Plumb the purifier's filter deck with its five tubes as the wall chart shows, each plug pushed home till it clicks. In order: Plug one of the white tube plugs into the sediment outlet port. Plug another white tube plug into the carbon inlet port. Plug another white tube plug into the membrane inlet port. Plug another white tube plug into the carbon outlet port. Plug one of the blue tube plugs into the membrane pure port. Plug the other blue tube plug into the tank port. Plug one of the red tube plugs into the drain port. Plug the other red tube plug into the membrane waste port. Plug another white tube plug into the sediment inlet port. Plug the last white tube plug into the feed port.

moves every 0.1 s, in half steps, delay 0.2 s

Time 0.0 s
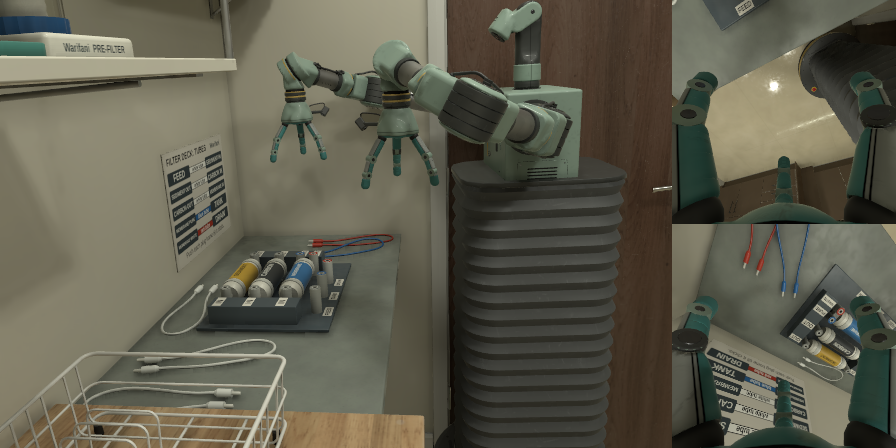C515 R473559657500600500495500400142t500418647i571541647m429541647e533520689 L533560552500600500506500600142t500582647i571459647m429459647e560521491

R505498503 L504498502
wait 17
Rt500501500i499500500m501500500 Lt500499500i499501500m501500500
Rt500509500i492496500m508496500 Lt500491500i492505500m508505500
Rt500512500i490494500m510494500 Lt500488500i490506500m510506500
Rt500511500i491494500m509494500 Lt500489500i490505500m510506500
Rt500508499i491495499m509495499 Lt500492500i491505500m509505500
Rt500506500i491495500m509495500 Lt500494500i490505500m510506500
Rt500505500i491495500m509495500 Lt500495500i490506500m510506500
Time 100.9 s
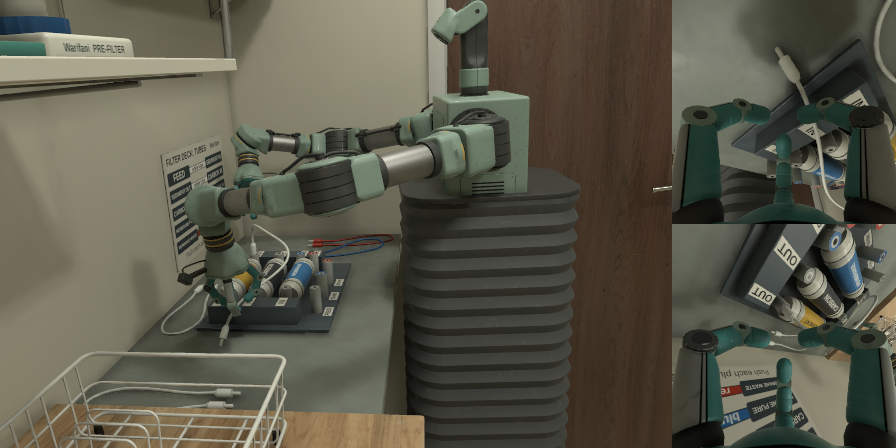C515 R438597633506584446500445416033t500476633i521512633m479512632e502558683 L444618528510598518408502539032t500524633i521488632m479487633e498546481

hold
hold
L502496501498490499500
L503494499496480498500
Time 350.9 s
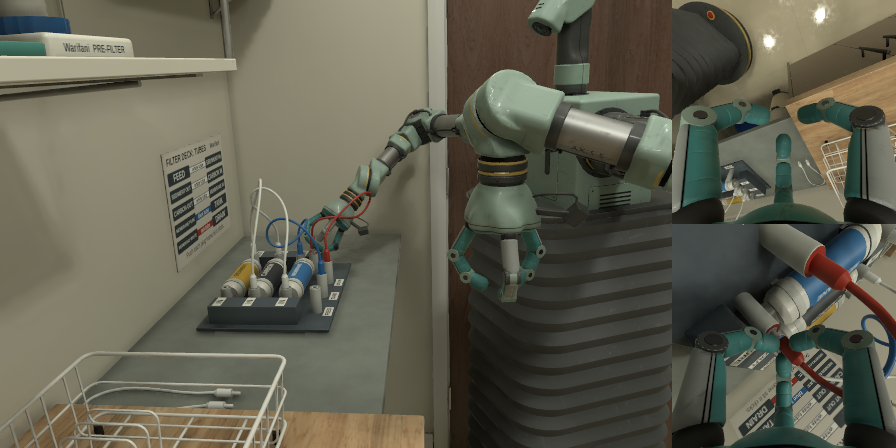C515 R479615612433564463445423467013t500486631i514507631m488507630e565547678 L553575425500600501494501400032t500524633i521487632m479487633e615536399

hold
hold
Ri484495487
R503500499
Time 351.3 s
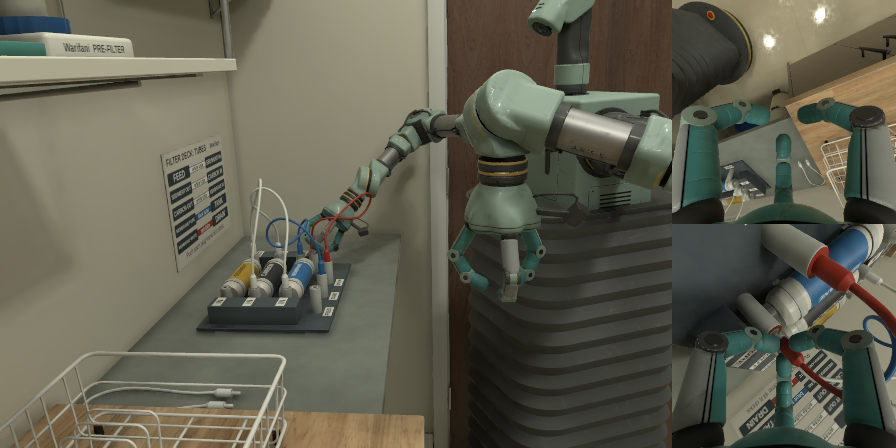C515 R479616612433564463445423467013t500486631i514506630m488507631e565547678 L553575425500600501494501400032t500524633i521487632m479487633e615536399

R503504499
R503508499
R502510501
R502510501t500504498i485495488
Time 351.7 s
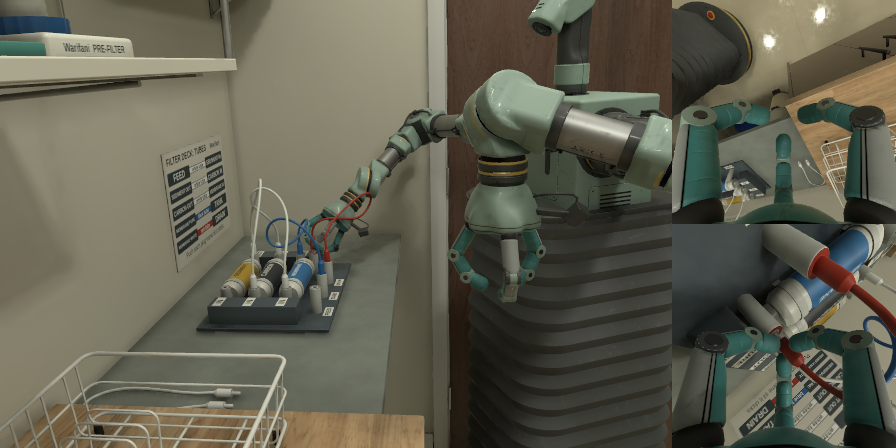C515 R479616612433564463445423467013t500487630i514507630m488507631e565547678 L553575425500600501494501400032t500524633i521487632m479487633e615536399

R502504501
Rt500502499i490497494m508498496
R500500500t500500499i498499499m502499499
Rt500499500i501500500m499500500
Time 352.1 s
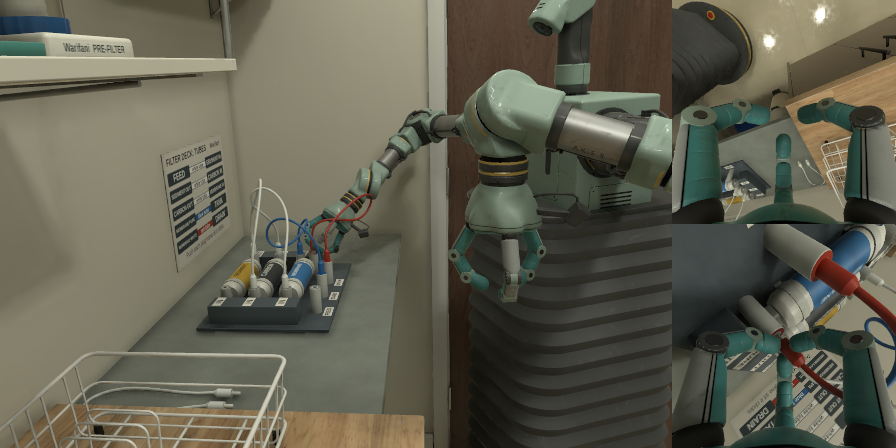C515 R479617612433564462445423467013t500487630i514507630m488508631e565547678 L553575425500600501494501400032t500524633i521487632m479487633e615536400

Rt500497500i502501500m498501500
Rt500496500i502502500m497502500
Rt500497500
hold
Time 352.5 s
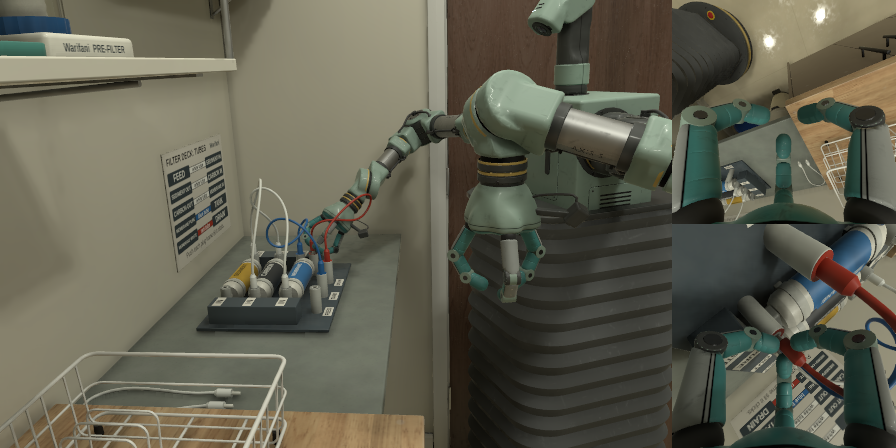C515 R479617612433564463445423467016t500485630i516507630m486508631e565548678 L553575425501600501494501400032t500524633i521487632m479487633e615536400

hold
R502496501502500496500
R500490500507500486500
R501486498515500474500
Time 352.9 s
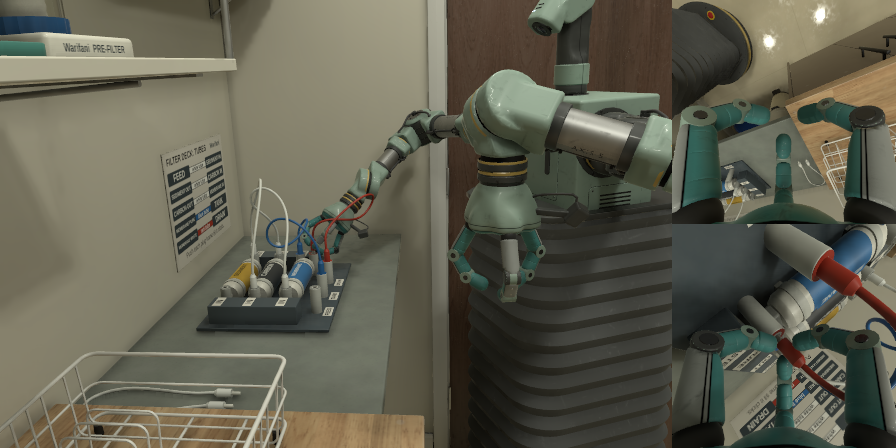C515 R479617612433564463445423467020t500483630i517509631m484510631e565548678 L553575425500600501494501400032t500524633i521487632m479487633e615536399

R500482496519500467500
R501482494522500462500
R503480495523498460500t500499500
R503478495523498460500t500499501e440486467
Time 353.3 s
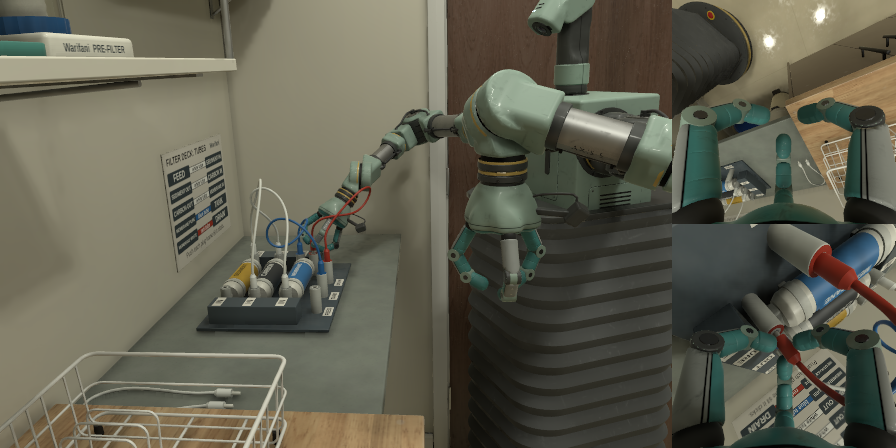C515 R479616612441574468436433462020t500483630i517509631m484510631e562547677 L553575426500600501494501400032t500524633i521487632m479487633e615536399

R503478495521498459500t500499501
R501478494523500460500i500500501
R500478496522500462500
R501480494520500465500t500499500m499500501
